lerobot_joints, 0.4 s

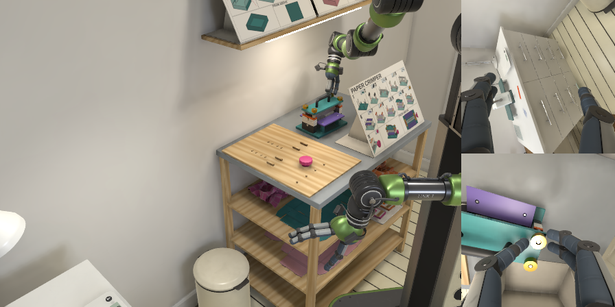R joints 95 45 35 20 -112 33, 64 -793 135, -2 -4 -100, -59 -81 5, 28, tips 0 -23 145, 12 22 147, -12 22 146. L joints -5 -26 121 0 -85 0, 416 190 139, 76 -7 -64, -64 6 -76, 126, tips 0 75 145, 12 -74 147, -12 -74 147. Torso joints 778. Base. Camera 677 1037 996, -6 -85 -52, -99 10 -6
{"right_j1.pos": 94.8, "right_j2.pos": 44.6, "right_j3.pos": 35.4, "right_j4.pos": 19.9, "right_j5.pos": -111.6, "right_j6.pos": 33.0, "right_grip.pos": 22, "right_thumb_x.pos": 0.0, "right_thumb_y.pos": -23.2, "right_thumb_z.pos": 145.4, "right_index_x.pos": 11.5, "right_index_y.pos": 21.9, "right_index_z.pos": 146.8, "right_middle_x.pos": -11.5, "right_middle_y.pos": 22.0, "right_middle_z.pos": 146.4, "left_j1.pos": -4.7, "left_j2.pos": -26.3, "left_j3.pos": 120.8, "left_j4.pos": 0.1, "left_j5.pos": -84.6, "left_j6.pos": -0.3, "left_grip.pos": 100, "left_thumb_x.pos": 0.0, "left_thumb_y.pos": 75.2, "left_thumb_z.pos": 145.4, "left_index_x.pos": 11.5, "left_index_y.pos": -74.0, "left_index_z.pos": 146.6, "left_middle_x.pos": -11.5, "left_middle_y.pos": -74.0, "left_middle_z.pos": 146.6, "t1.pos": 778.4, "forward.pos": 0.0, "left.pos": 0.0, "turn_left.pos": 0.0}

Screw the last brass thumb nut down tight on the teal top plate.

{"right_j1.pos": 93.7, "right_j2.pos": 47.7, "right_j3.pos": 29.5, "right_j4.pos": 12.7, "right_j5.pos": -112.8, "right_j6.pos": 20.4, "right_grip.pos": 23, "right_thumb_x.pos": 0.0, "right_thumb_y.pos": -22.7, "right_thumb_z.pos": 145.6, "right_index_x.pos": 11.5, "right_index_y.pos": 21.8, "right_index_z.pos": 146.7, "right_middle_x.pos": -11.5, "right_middle_y.pos": 21.4, "right_middle_z.pos": 146.6, "left_j1.pos": -4.7, "left_j2.pos": -26.3, "left_j3.pos": 120.8, "left_j4.pos": 0.1, "left_j5.pos": -84.6, "left_j6.pos": -0.3, "left_grip.pos": 100, "left_thumb_x.pos": 0.0, "left_thumb_y.pos": 75.2, "left_thumb_z.pos": 145.4, "left_index_x.pos": 11.5, "left_index_y.pos": -74.1, "left_index_z.pos": 146.5, "left_middle_x.pos": -11.5, "left_middle_y.pos": -74.1, "left_middle_z.pos": 146.5, "t1.pos": 778.4, "forward.pos": 0.0, "left.pos": 0.0, "turn_left.pos": 0.0}
